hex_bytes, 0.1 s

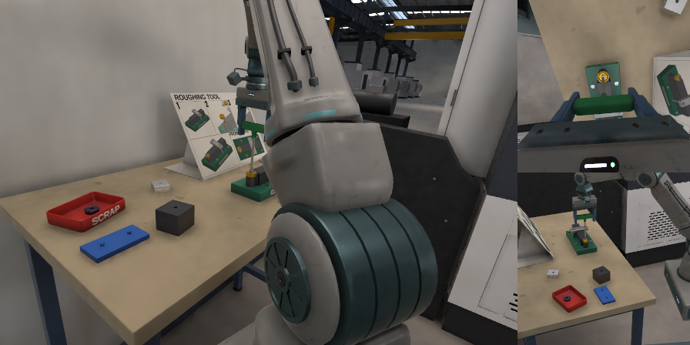R -2 153 775, -1 100 2, -79 -2 62, 83. Base. Camera 338, 2 32 95, 100 -8 0

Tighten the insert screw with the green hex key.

800800800800800800552800800800
